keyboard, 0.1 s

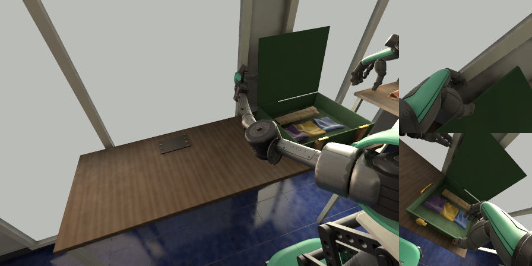R 599 359 664, 3 99 -12, -29 12 95, 55, tips 15 12 125, 21 82 125, 4 82 125, -12 82 122, -27 84 110. L 235 403 953, 78 6 63, 63 -3 -78, 49, tips 15 -15 124, 21 -79 125, 4 -79 125, -12 -80 122, -27 -82 110. Base. Camera 700, -5 63 77, 100 8 0

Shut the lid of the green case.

R> d1 r1 s1 L> w2 l1
